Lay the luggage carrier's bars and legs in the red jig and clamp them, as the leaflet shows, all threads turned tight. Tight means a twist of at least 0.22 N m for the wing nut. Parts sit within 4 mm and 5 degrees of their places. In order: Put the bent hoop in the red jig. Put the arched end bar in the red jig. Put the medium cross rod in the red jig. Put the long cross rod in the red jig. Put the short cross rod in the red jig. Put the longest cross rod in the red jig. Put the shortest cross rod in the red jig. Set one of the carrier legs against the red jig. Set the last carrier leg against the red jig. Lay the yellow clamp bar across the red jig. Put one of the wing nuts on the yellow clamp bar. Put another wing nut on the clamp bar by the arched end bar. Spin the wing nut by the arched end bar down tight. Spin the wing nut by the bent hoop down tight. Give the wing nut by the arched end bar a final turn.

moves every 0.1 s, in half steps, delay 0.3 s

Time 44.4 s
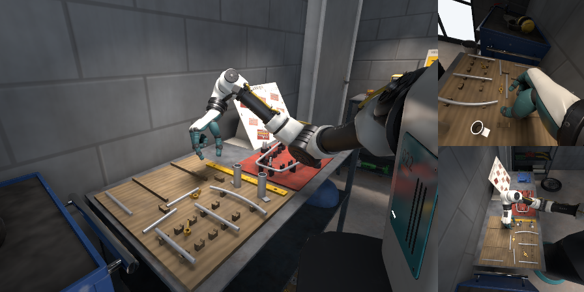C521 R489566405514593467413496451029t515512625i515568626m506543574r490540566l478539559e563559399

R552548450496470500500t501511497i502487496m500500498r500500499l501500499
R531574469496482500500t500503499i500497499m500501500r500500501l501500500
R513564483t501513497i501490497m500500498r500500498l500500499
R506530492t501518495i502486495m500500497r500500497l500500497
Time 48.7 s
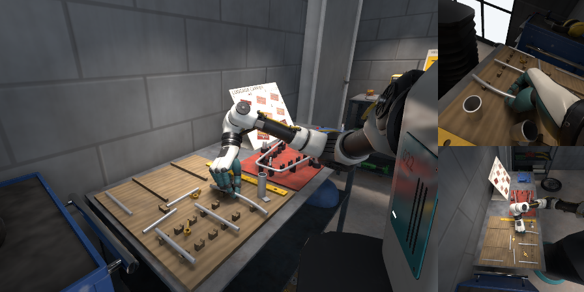C521 R508589388524593471435494424000t515536624i516556626m506544566r490540558l479540553e583563397

R500392496
R500412496
R500450496r500502499
R502484498
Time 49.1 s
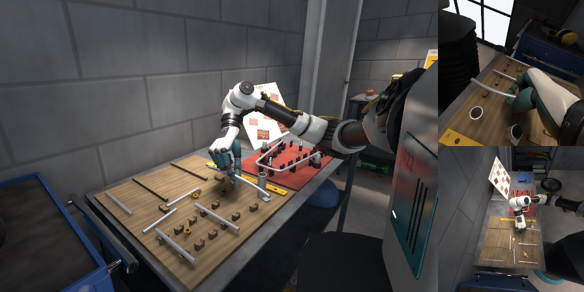C521 R508573388524593472435494424000t515537624i517556626m507545563r490541556l478541551e583555401

hold
hold
hold
B499498501
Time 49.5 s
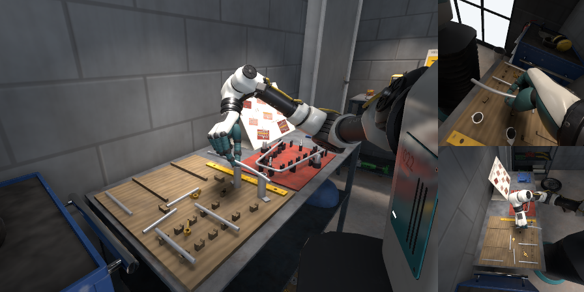C521 R508564388524593471435494424000t515537624i517556626m507545563r490543556l478542551e581551403

B497496501
B495492502
Rt503512497 B494489502
B492486503
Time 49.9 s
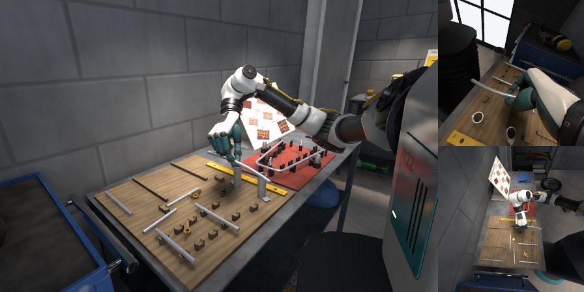C521 R508564388524593471435494424000t515537624i517556626m507545563r490543556l478542551e581551404

B490483504
B488479505
B486476505
B484474506
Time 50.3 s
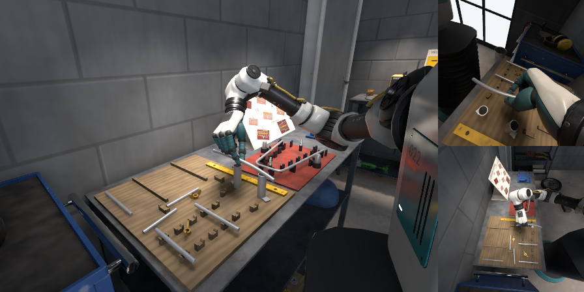C521 R512564391525593471436494424000t516537625i516556626m507545563r490543556l478542551e584551407

B483471507
B482469507
B480466507
B479465508
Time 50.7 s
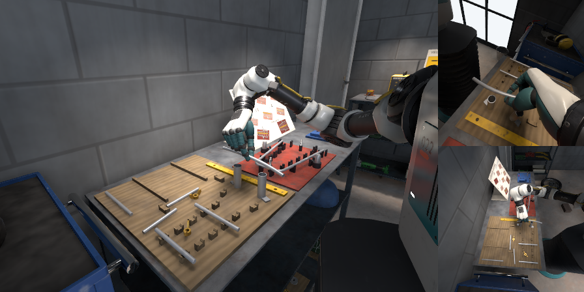C521 R520564397525593472437493423000t516537625i516556626m507545563r490543556l478542551e591551413

B478463508
B477461509
B476459509
B475458509
